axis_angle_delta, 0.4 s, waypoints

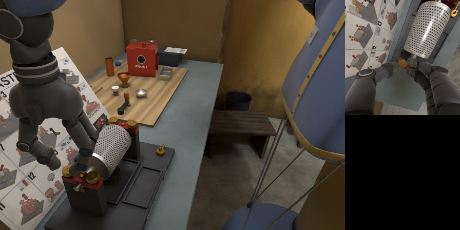R 678 372 958, 0 -1 -100, -98 -20 0, 21, tips 0 -22 177, 15 21 178, -15 21 178. Camera 420 673 1293, 13 -83 -55, -98 -18 3

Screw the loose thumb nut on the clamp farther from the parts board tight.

position: -0.1 0.1 0.0; rotation: 0.00 0.00 1.00 38.7; gripper: 2.1; thumb: 0.0 0.0 0.0; index: 0.0 0.0 0.0; middle: 0.0 0.0 0.0
